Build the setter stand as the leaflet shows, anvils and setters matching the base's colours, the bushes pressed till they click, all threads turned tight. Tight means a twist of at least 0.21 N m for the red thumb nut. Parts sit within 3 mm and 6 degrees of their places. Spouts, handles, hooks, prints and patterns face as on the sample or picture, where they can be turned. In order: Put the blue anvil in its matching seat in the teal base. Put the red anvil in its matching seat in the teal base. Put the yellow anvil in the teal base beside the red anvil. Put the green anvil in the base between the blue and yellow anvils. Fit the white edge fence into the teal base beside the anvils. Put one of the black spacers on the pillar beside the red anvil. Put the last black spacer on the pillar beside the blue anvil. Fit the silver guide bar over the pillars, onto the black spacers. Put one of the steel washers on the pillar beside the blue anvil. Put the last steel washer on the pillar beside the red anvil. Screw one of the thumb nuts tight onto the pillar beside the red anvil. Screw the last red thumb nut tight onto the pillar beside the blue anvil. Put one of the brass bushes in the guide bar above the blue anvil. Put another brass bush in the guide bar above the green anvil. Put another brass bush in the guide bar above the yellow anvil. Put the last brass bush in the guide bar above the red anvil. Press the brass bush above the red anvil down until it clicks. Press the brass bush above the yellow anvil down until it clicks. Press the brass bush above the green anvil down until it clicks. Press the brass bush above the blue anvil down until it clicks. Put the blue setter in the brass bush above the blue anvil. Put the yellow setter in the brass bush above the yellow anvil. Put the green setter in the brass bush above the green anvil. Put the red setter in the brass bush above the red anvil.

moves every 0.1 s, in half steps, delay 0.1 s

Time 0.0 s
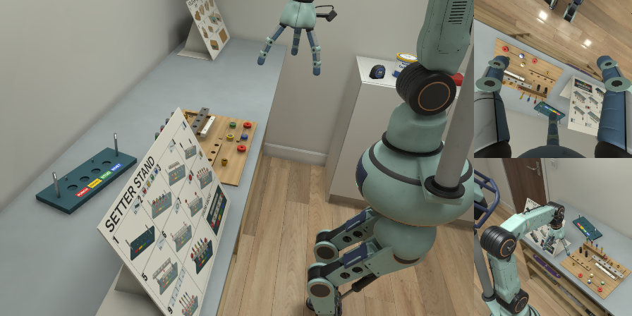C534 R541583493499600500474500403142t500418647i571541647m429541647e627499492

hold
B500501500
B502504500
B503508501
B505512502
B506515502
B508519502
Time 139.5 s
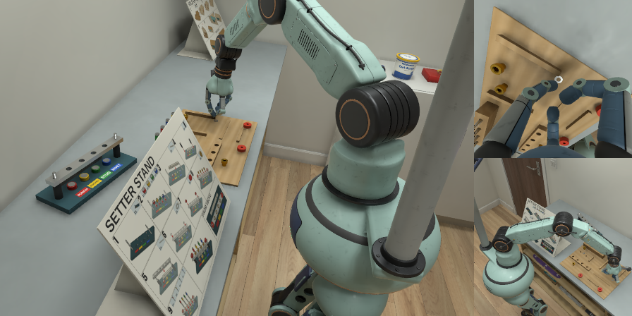C534 R495663562488599503597512480010t500501646i516510609m483510608e533549497

R504482500
R503490501
hold
hold
hold
Rt500496502i501500504m499500504
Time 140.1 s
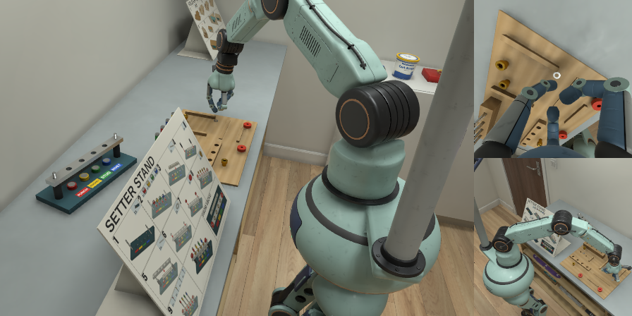C534 R496658562488599503597512480010t500500646i516510609m483510608e534546496

Rt500476507i508505520m492505521
Rt500447508i529517537m471516537
Rt500434500i543525533m457525533
Rt500444493i545526516m456526516
Rm471517502
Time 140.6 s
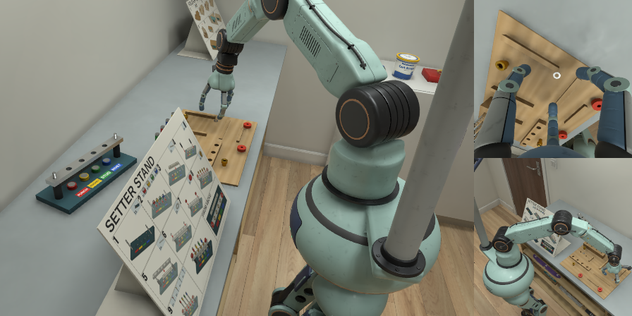C534 R496658562488599503597512480102t500440653i551530648m449529648e534546496

Rt500487495i513507498
Rt500496498
hold
Rt500512500i491495500m510494500
Rt500513500
Rt500511499i491495499m509495499
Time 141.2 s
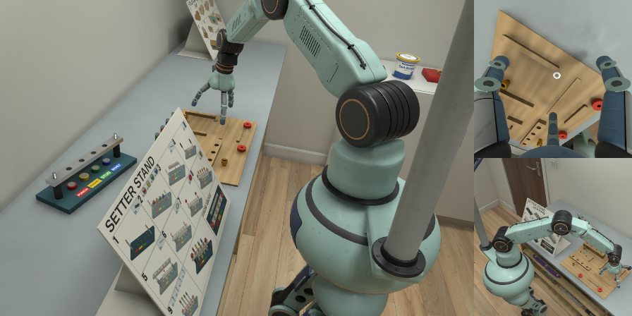C534 R496658562488599503597512480142t500421647i568539647m431540647e534546496

Rt500507499i492495499m509495499
Rt500505500i491495500m510494500
Rt500505500i490494500m510494500
Rt500505500i490494500m511494500
Rt500507500i490494500m510494500
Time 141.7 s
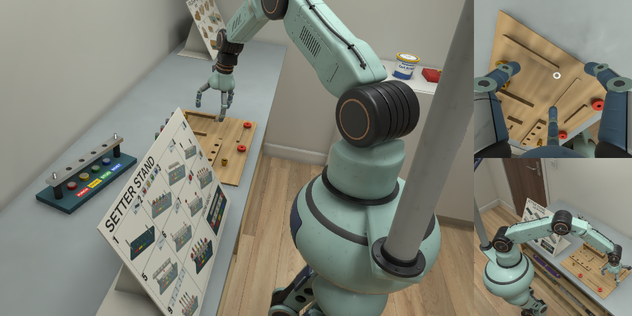C534 R496658562488599503597512480110t500435647i554531647m447531647e534546496

Rt500508500i490494500m510494500
Rt500508500i490494497m510494496
Rt500508500i490494493m510494492
Rt500508500i490494489m512493487
Rt500510499i489494489m511494490
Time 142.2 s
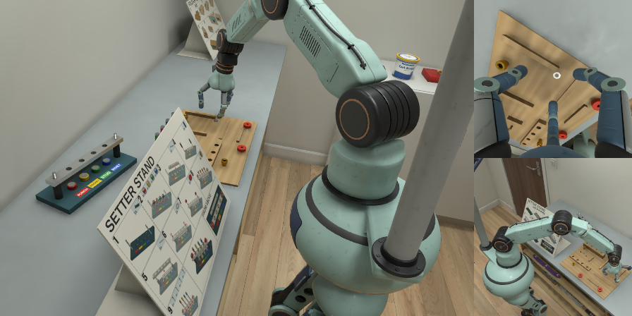C534 R496658562488599503597512480074t500448647i536521644m465521643e534546496

Rt500512493i490494493m510494494
Rt500512490i491495497m508496498
Rt500512488i498499499m505497499
Rt500511492i496498499
Rt500508496
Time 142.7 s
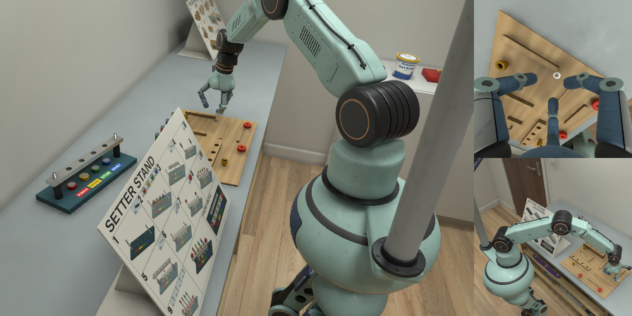C534 R496658562488599503597512480041t500466637i523513633m479513633e534546496

Rt500506499
Rt500498502m501499499
Rt500495502i496498498m504497498
Rt500503499i500499500m500500501
Ri501500500m499501501
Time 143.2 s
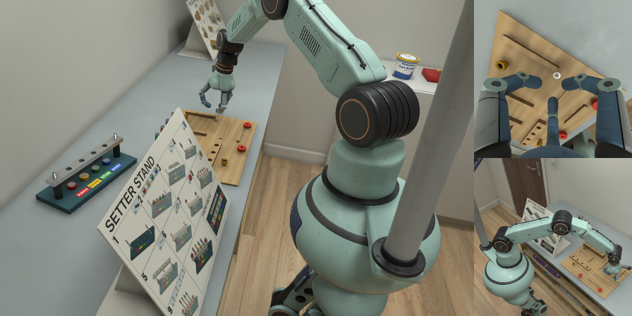C534 R496658562488599503597512480033t500471634i520511632m481511632e534546496

hold
hold
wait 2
R500498500
hold
hold
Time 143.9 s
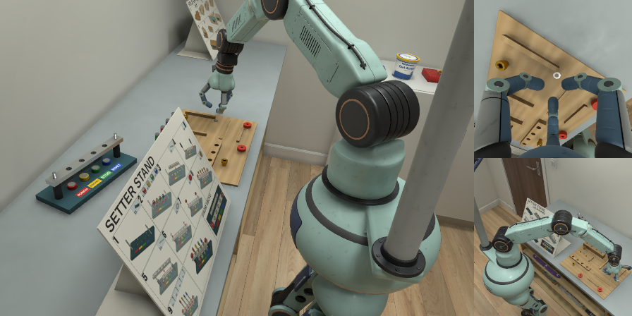C534 R496658562488599503597512480031t500477632i520511632m480512633e534546496

R502500499500496500500
R500500500500488500500
R500500500500482500500
R500500500499474498500
R500500500499470498500
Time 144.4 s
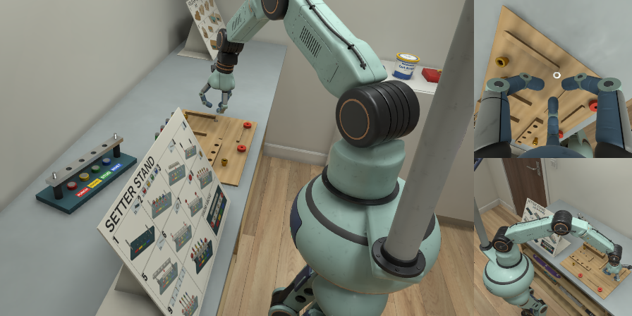C534 R496658562488599502598512488031t500477632i520511632m480512633e534546496

R500500500499468498500
R500500500499468498500
R500500500500468500500
R500500500502468499500
R502500499501470497500
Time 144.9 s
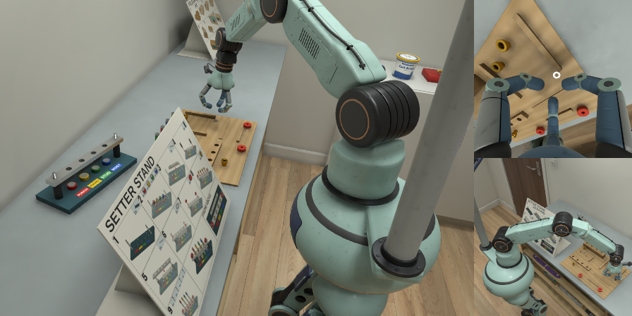C534 R496658562490599498598510518031t500477632i520511632m480512633e534548497

R500500500499468498500
R500500500500468500500
R500500500502468499500
R500500500501470497500
R498500501499468498500
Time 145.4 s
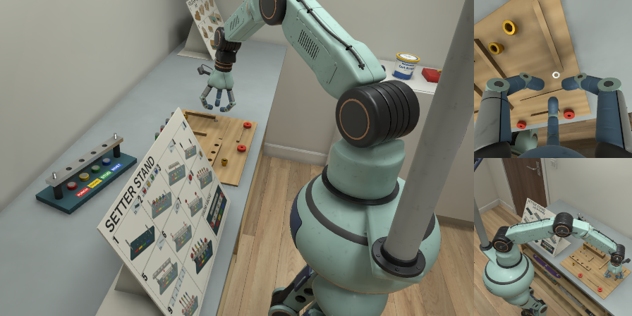C534 R497658562492600496590509544031t500477632i520511632m480512633e533549497

R500502500500468500500
R500502500502468499500
R500500500502470499500
R500500500502470499500
R500500500501468497500
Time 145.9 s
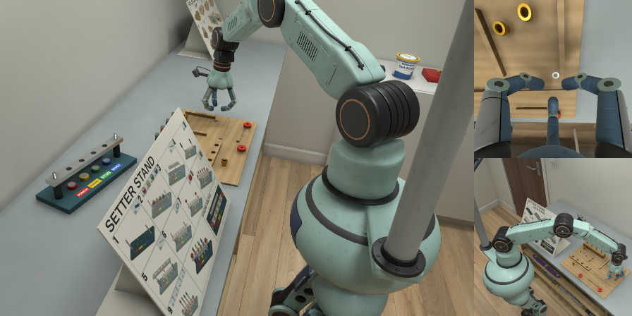C534 R497658562495600495570507571031t500477632i520511632m480512633e533551497

R499500498501468497500
R497500499502468499500
R498500501500468500500
R500500500500470500500
R500502500502470499500
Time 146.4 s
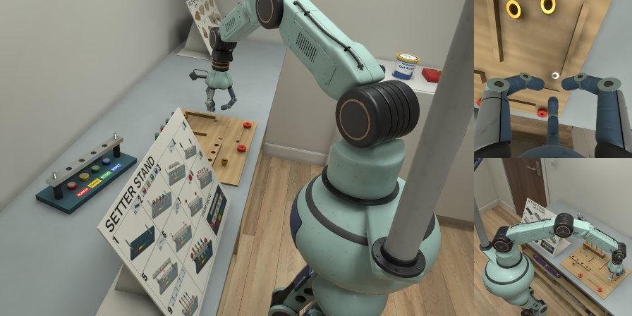C534 R496658562498600496548505588031t500477632i520511632m480512633e532552497

R500500500502468499500
R500500500503468501500
R500500500503468501500
R500500500502470499500
R500500500502470499500
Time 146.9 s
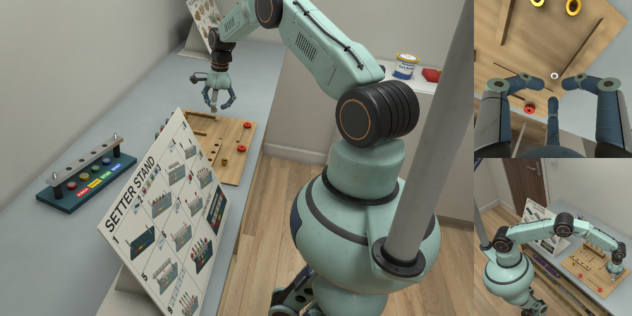C534 R496658562499600497520503598031t500477632i520511632m480512633e531551497

R500500500500470500500
R500502500500474500500
R500502500502480499500
R500500500502486499500
R500500500500492500500
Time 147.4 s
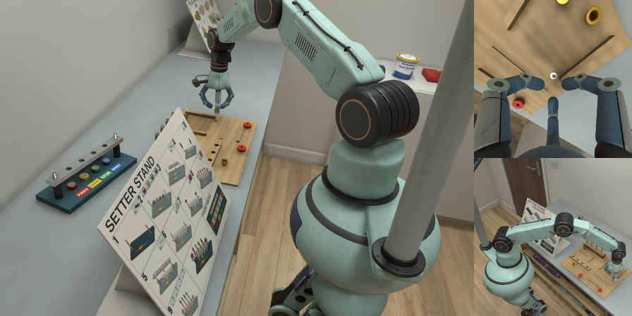C534 R496659562500600498491502600031t500477632i520511632m480512633e531551496

hold
hold
hold
R500500500501496502500
R500500500501490502500
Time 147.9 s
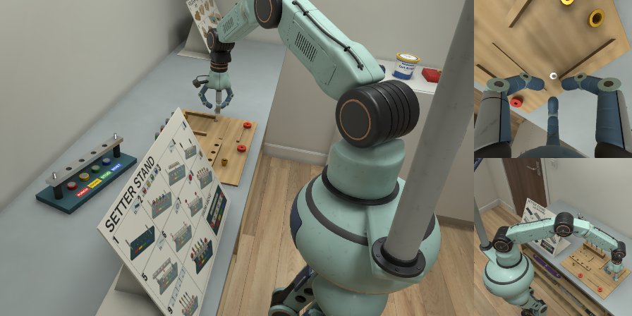C534 R496659562500600498487502599031t500477632i520511632m480512633e531551496

R502500499500484500500
R500500500502480499500
R500500500502474499500
R500502500501472502500
R500508500501476502500
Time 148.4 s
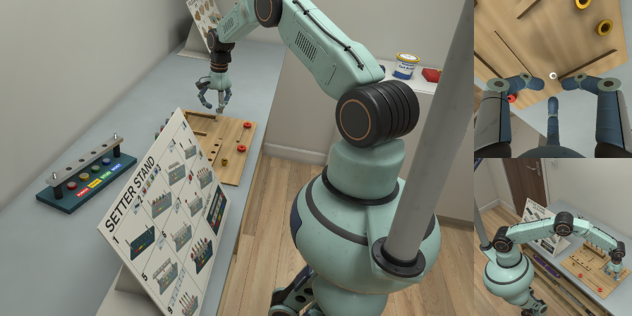C534 R497659562500600499469501595031t500477632i520511632m480512633e531551496

R500516500500482500500
R500528500500490500500
R500534500
R500530500
R500522500
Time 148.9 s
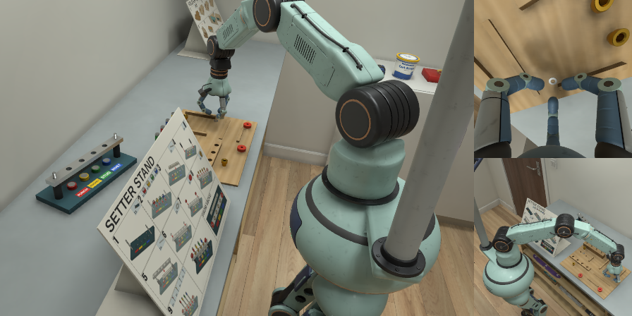C534 R497665562500600500458500591031t500477632i520511632m480512633e530554497

R500514500
R500510500
R500508500
hold
hold
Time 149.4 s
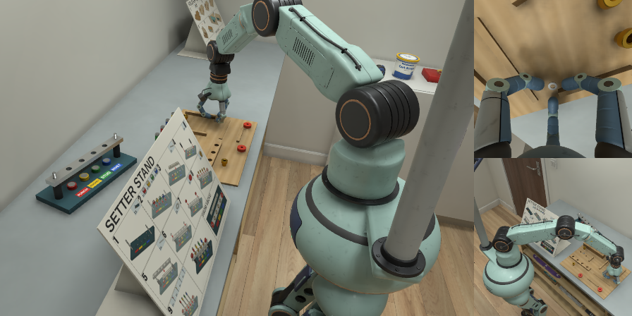C534 R497668562500600500458500591031t500477632i520511632m480512633e530557498

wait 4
R502506499
R502510499503500501500
R502512499
R500510500
R500508500
